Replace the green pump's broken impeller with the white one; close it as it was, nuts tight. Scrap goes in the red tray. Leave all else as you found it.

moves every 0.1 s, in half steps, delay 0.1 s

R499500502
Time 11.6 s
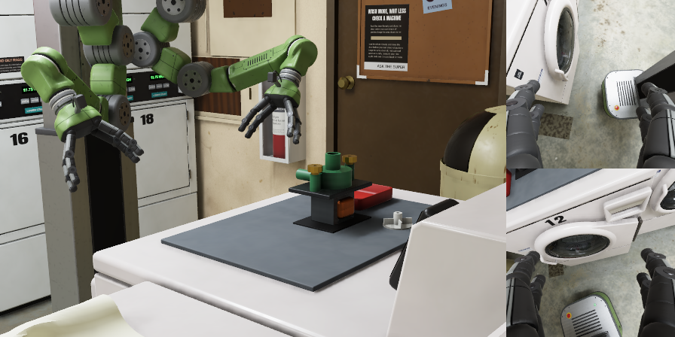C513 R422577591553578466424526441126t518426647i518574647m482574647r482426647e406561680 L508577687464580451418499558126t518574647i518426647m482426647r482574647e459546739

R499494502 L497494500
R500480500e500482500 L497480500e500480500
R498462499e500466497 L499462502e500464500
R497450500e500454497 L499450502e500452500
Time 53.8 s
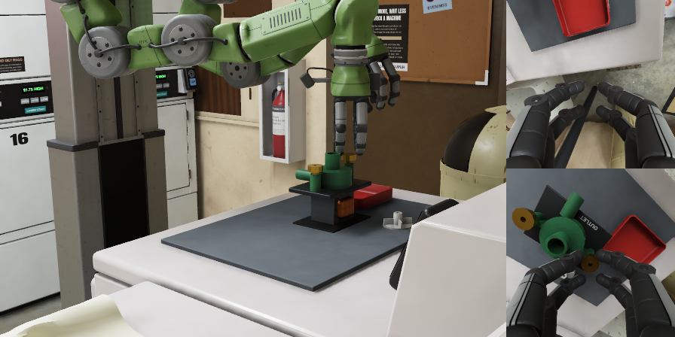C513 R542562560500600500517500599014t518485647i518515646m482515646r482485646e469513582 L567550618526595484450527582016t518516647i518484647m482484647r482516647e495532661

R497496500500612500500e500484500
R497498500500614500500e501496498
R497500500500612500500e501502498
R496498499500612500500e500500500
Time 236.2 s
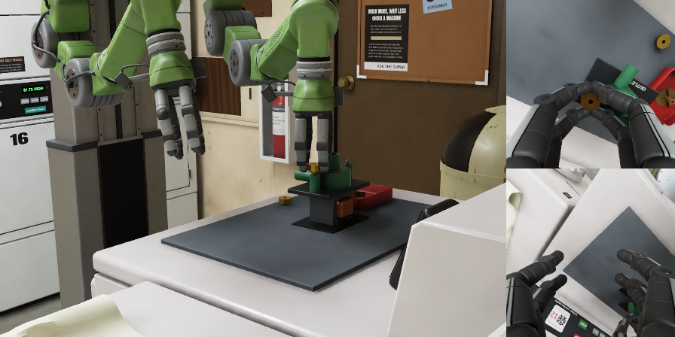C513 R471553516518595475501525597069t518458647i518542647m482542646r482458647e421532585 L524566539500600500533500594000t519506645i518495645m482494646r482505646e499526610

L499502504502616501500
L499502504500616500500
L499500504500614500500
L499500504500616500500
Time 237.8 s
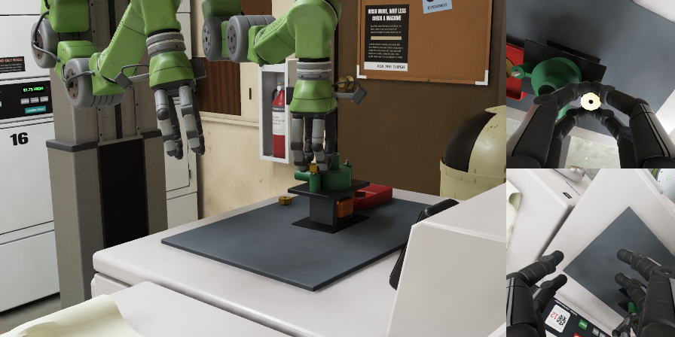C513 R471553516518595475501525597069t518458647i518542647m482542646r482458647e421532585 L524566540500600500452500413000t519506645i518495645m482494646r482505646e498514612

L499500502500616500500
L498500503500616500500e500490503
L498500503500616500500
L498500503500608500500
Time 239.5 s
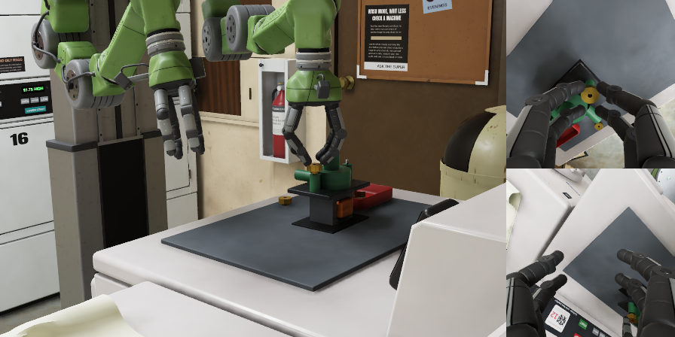C513 R471552516518595475501525597069t518458647i518542647m482542646r482458647e421533584 L524562540500600500402500482014t519515646i518485647m482485647r482514646e498509612

L500500503500386500500
L499498504500386500500
L499498504500386500500
L498498503500384500500t500499500
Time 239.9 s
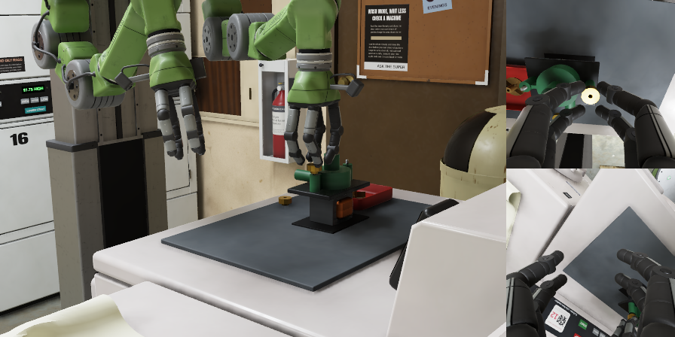C513 R471553516518595475501525597069t518458647i518542647m482542646r482458647e421533584 L524562540500600500455500411014t519515647i518485647m482485647r482515647e499514611

L500498503500386500500
L500498503500386500500
L500498503500384500500
L499498502500384500500
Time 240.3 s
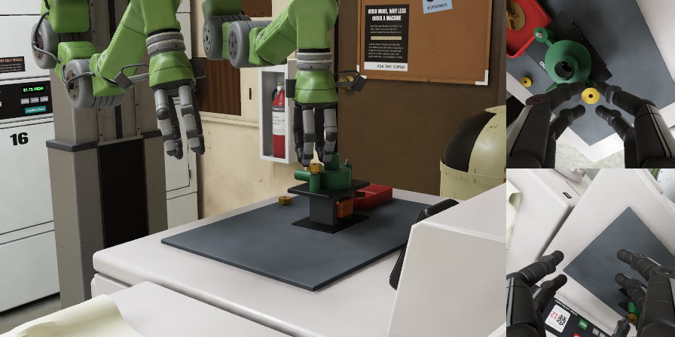C513 R471553516518595475501525597069t518458647i518542647m482542646r482458647e421533584 L524562540500600500535500406013t519514647i518485647m482485647r482515647e499518610

L499498504500386500500
L499498504500386500500
L499500504500386500500
L500498503500386500500
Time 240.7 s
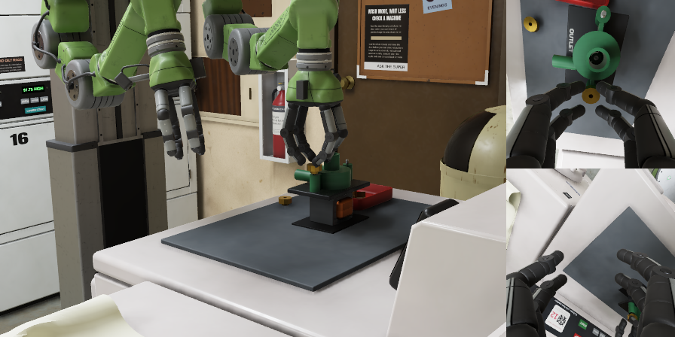C513 R471553516518595475501525597069t518458647i518542647m482542646r482458647e421533584 L524562540500600500593500462013t519514647i518485647m482485647r482515647e499521610

L500498503500384500500
L500498503500384500500
L499498504500386500500
L499500504500386500500
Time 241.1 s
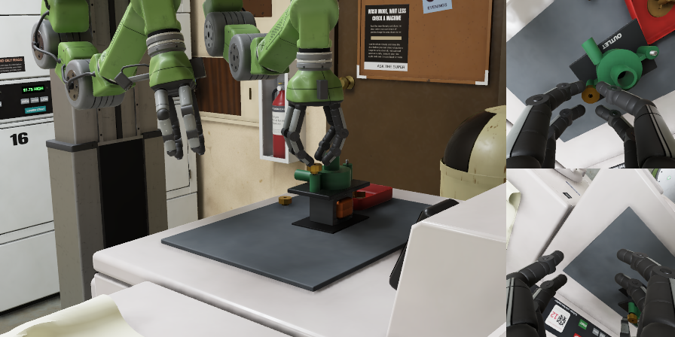C513 R471553516518595475501525597069t518458647i518542647m482542646r482458647e421533584 L524562540500600500594500533013t519514647i518485647m482485647r482515647e500523609

L499498504500386500500e502500497
L499498504500386500500
L500498503500386500500
L500500503499386502500
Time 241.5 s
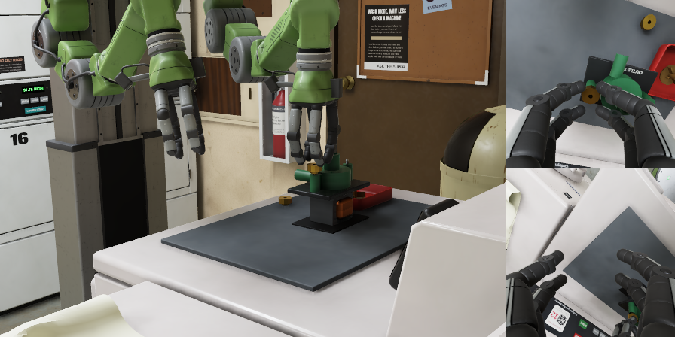C513 R471552516518595475502525597069t518458647i518542647m482542646r482458647e421533585 L524562540500600500540500592013t519514647i518485647m482485647r482515647e500525609

L500498503500386500500
L499498504500386500500
L499498504500384500500
L499502504498384499500
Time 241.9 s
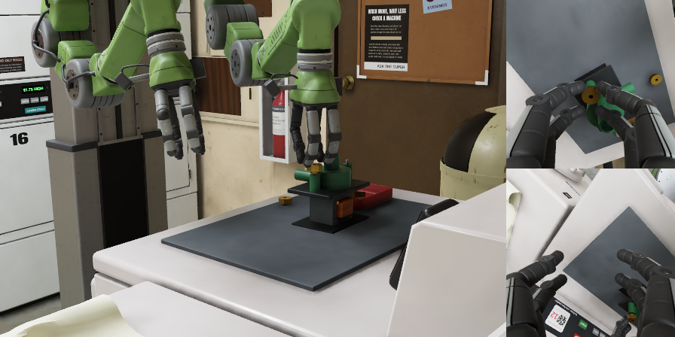C513 R471553516518595475501525597069t518458647i518542647m482542646r482458647e421533585 L524562539500600500460500592013t519514647i518485647m482485647r482515647e500526608

L499506504498388499500
L499514504500408500500
L499516504500432500500
L499512504500460500500
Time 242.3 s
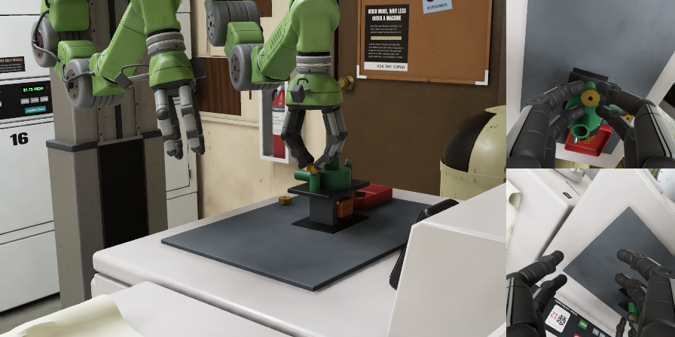C513 R471553516518595475501525597069t518458647i518542647m482542646r482458647e421533585 L524564540500600500408500538013t519514647i518485647m482485647r482515647e500528608

hold
hold
hold
hold
Lt500497500i500503500m500503500r500497500
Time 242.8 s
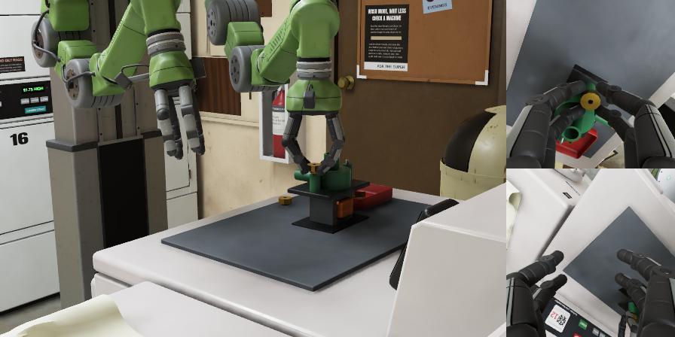C513 R471553516518595475501525597069t518458647i518542647m482542646r482458647e421533585 L524566540500600500402500521013t519514647i518485647m482485647r482515647e500529608

L499496504500502500500t500495500i500505500m500505500r500495500
L499496504500504500500t500495500i500505500m500505500r500494500
L499498504500506500500t500495500i500505500m500505500r500494500
L499498504500508500500t500495500i500505500m500505500r500494500
L499498504500512500500t500495500i500505500m500505500r500495500
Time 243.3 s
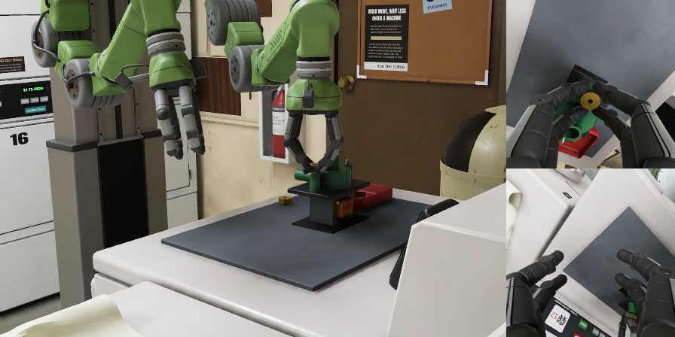C513 R471553516518595475501525597069t518458647i518542647m482542646r482458647e421533585 L524566540500600500403500524002t519509647i518490647m482490647r482509647e500529608

L499498504500518500500t500498499i500504498m500504498r500496498
L499498504499528502500t500494497i500510495m500510495r500490495
L499498504499546502500t500491494i500516491m500515491r500484491
L499498504500568500500t500490495i500515493m500515493r500485493
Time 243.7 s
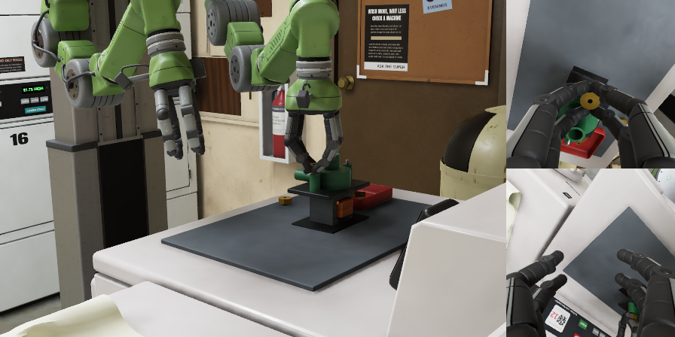C513 R471553516518595475501525597069t518458647i518542647m482542646r482458647e421533585 L524566540500600500407500536000t519506646i518492647m482493646r482507647e500529608

L499496504498588499500t500493497i500512495m500511496r500488495
L499496504498602499500
L499496504500608500500t499493497i500513494m500511495r500487494
L499498504500610500500t499492496i500515493m500513493r500485493
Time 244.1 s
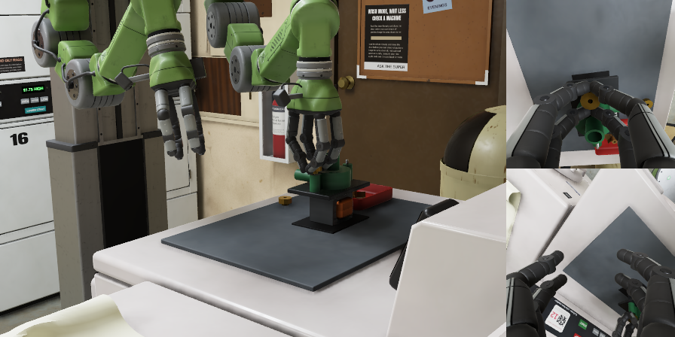C513 R471553516518595475501525597069t518458647i518542647m482542646r482458647e421533585 L524566540500600500443500582000t519505646i518493646m482494646r482506646e500529609

L499498504500610500500t499491495i500516492m500515492r500484492
L499498504500610500500t500490495i500517492r500483492
L499498504500610500500
L499496504500612500500t500493497i500513494m500511494r500488494
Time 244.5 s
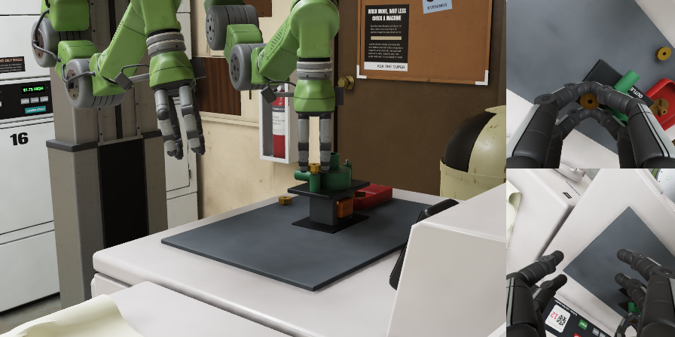C513 R471553516518595475501525597069t518458647i518542647m482542646r482458647e421533585 L524566540500600500528500596000t519502645i518496645m482497645r482503645e500528609

L499496504500610500500i500514493m500513494r500486493
L498496503500610500500t499492496
L498496506500610500500i500515493
L498496506500610500500m500513493
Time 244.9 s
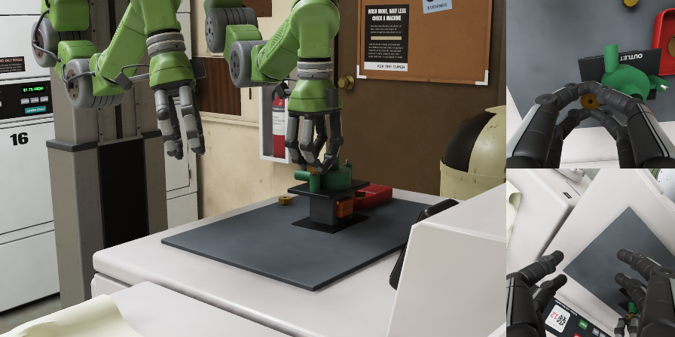C513 R471553516518595475501525597069t518458647i518542647m482542646r482458647e421533585 L524566540500600500583500556000t519502645i518495646m482497645r482503646e500526609

L499498504500610500500m500513493r500485492
L499498504500610500500i500515492
L499496504500610500500
L499498504500612500500
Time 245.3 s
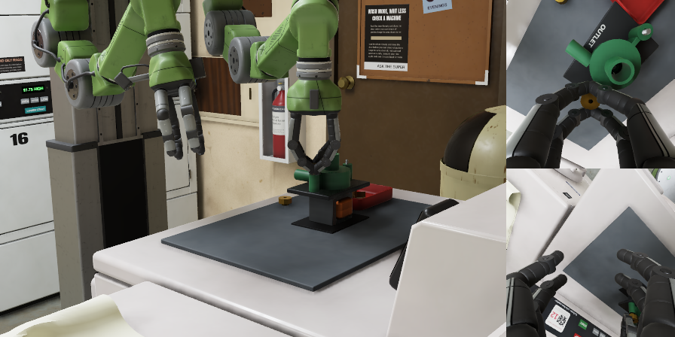C513 R471553516518595475501525597069t518458647i518542647m482542646r482458647e421533585 L524566540500600501596500472000t519502645i518496646m482497645r482504646e499524610

L501498506500612500500
L501498506499610502500
L501498506499610502500
L501498506498610499500
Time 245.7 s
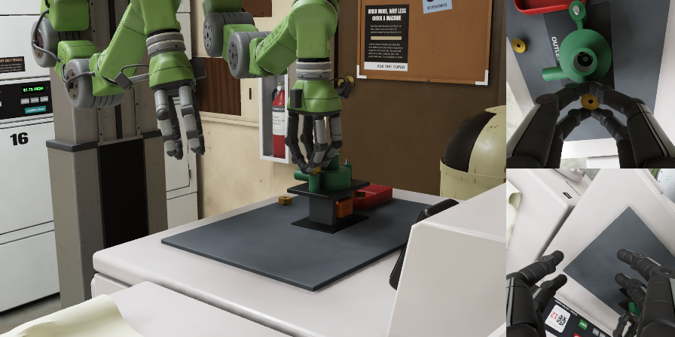C513 R471553516518595475501525597069t518458647i518542647m482542646r482458647e421533585 L524566540500600501555501416000t519502645i518496646m482497645r482504646e499522610

L499498504498610499500
L500496503500610500500
L500498503500610500500
L500498503500610500500
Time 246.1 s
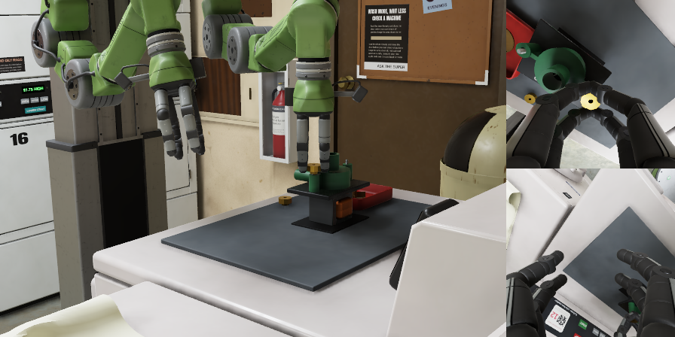C513 R471553516518595475501525597069t518458647i518542647m482542646r482458647e421533585 L524566540500600500479500402000t519502645i518496646m482497645r482504646e499519611

L499496504498610499500
L500498503499610502500
L500498503499610502500
L499496504500604500500
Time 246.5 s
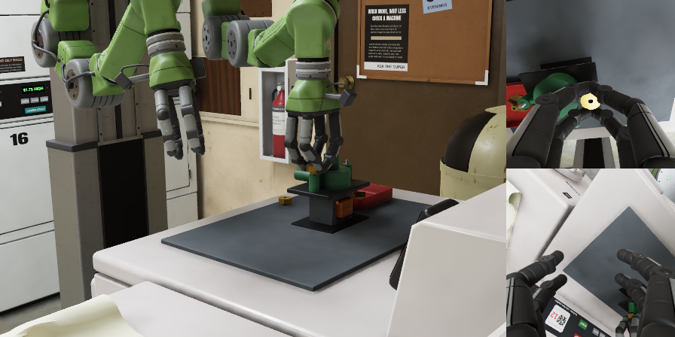C513 R471553516518595475501525597069t518458647i518542647m482542646r482458647e421533585 L524566540500600500416500446000t519502645i518496646m482497645r482504646e498516612

L499498504498566499500
L499498504500526500500
hold
hold
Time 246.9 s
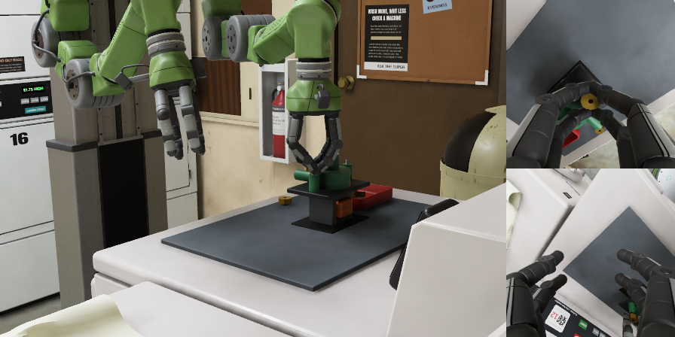C513 R471553516518595475501525597069t518458647i518542647m482542646r482458647e421533585 L524566540500600500400500492000t519502645i518496645m482497645r482504646e498514612

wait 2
L499494504t499493497i500512494m500511495r500487493
L499490504t499501499i500503497m500502498r500496497
L500484503t499509501i500493500m500492501r500506500
L500476503498496499500t499512502i500490502m500488502r500510501
L499474504498472499500t499512502i500489502m500487502r500511501
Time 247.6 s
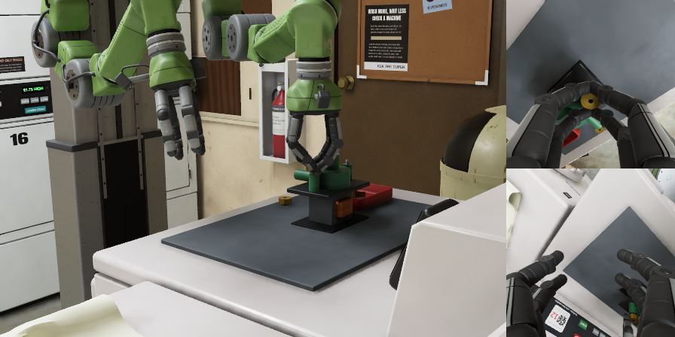C513 R471553516518595475501525597069t518458647i518542647m482542646r482458647e421533585 L524566540500600501400500492000t519504645i518495645m482496645r482505646e498513612

L498488506500444500500r500509501
L500498503500414500500t500502500i500497500m500497500r500503500
L502500501500394500500t500499500
L500500503500384500500i500501500m500501500
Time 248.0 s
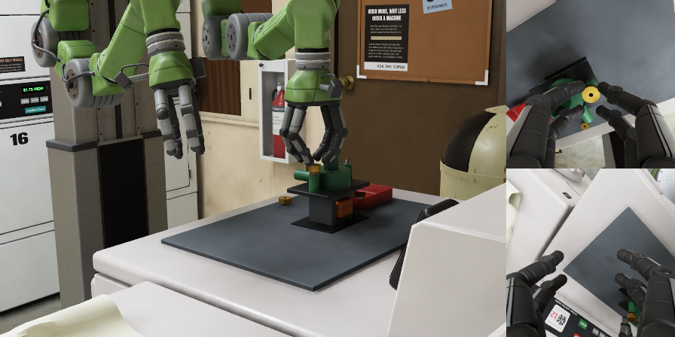C513 R471552516518595475501525597069t518458647i518542647m482542646r482458647e421533585 L524562540500600500410500457015t518516647i518485647m482484647r482516647e498513612

L500498503500382500500r500499500
L498498503500382500500r500499500
L499498504500382500500
L499500504500382500500
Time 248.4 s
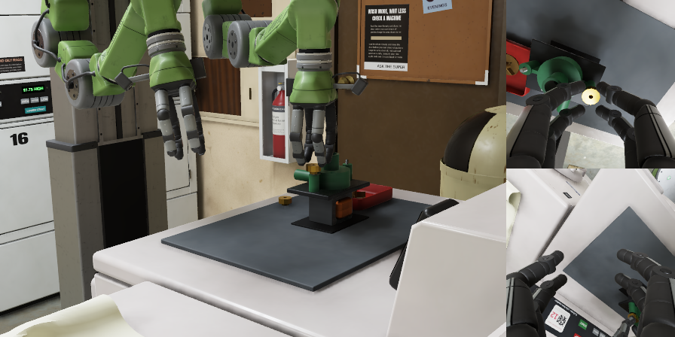C513 R471553516518595475501525597069t518458647i518542647m482542646r482458647e421533585 L524562540500600500472500404013t518515647i518485647m482485647r482515647e499517611

L500498503500382500500
L500498503500382500500
L500498503500382500500
L499498504500382500500
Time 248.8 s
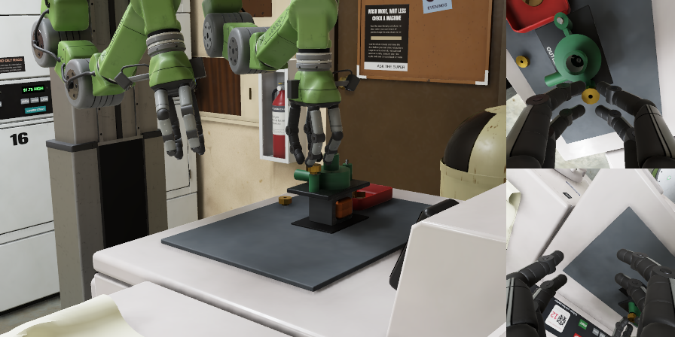C513 R471553516518595475501525597069t518458647i518542647m482542646r482458647e421533585 L524562540500600500554500416013t518515647i518486647m482485647r482515647e499520610

L498498503500382500500
L499498504500382500500
L500498503500382500500
L500500503500382500500
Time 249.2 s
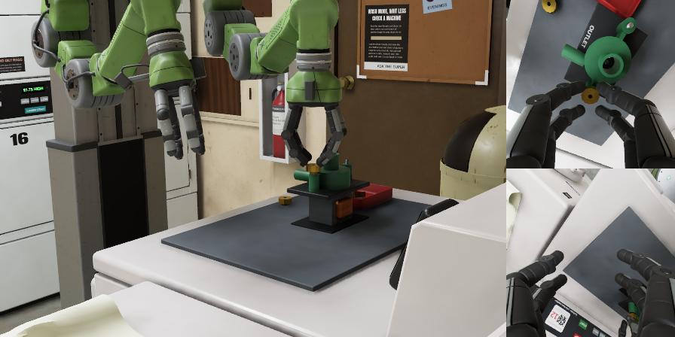C513 R471553516518595475501525597069t518458647i518542647m482542646r482458647e421533585 L524562540500600500599500485013t518515647i518486647m482485647r482515647e499523609

L500498503500382500500
L499498504500384500500e502502497
L499498504500384500500
L499498504500382500500e501500498
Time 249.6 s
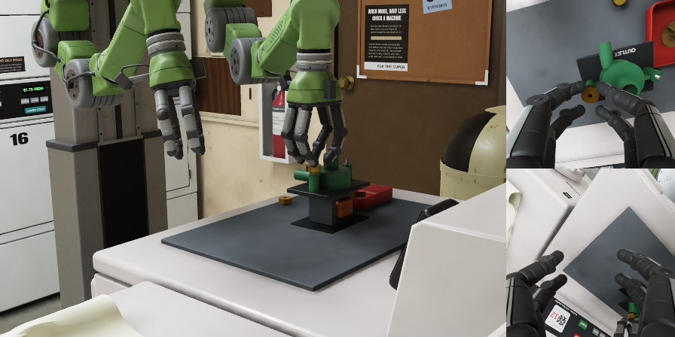C513 R471553516518595475501525597069t518458647i518542647m482542646r482458647e421533585 L524562540500600500577500564013t518515647i518486647m482485647r482515647e500525609

L499498504500380500500
L499498504500382500500
L500498503500382500500
L500498503500382500500
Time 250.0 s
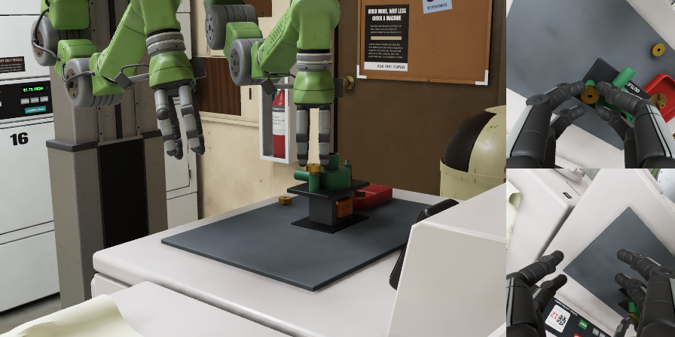C513 R471553516518595475501525597069t518458647i518542647m482542646r482458647e421532585 L524562540500600500503500600013t518515647i518486647m482485647r482515647e500526608

L500498503498382499500
L499502504498382499500
L499508504500386500500
L499514504500406500500
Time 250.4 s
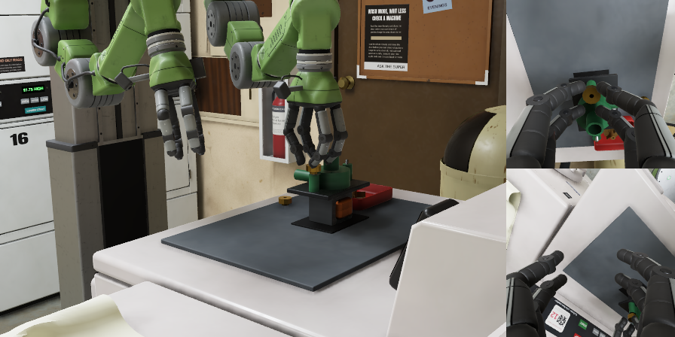C513 R471553516518595475501525597069t518458647i518542647m482542646r482458647e421532585 L524563540500600500427500568013t518515647i518486647m482485647r482515647e500527608

L499516504500430500500
L499510504500460500500
hold
hold
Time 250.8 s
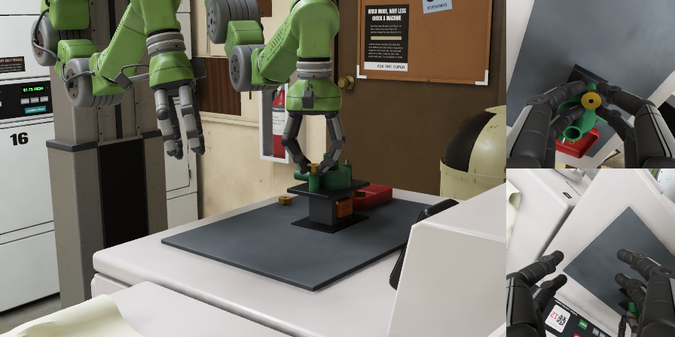C513 R471553516518595475501525597069t518458647i518542647m482542646r482458647e421532585 L524566540500600500402500522013t518515647i518486647m482485647r482515647e500529608

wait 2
Lt500497500i500503500m500503500r500497500
L499498504498502499500t500495500i500505500m500505500r500495500
L498498506498504499500t500495500i500505500m500505500r500495500
L496498505500506500500t500495500i500506500m500505500r500495500
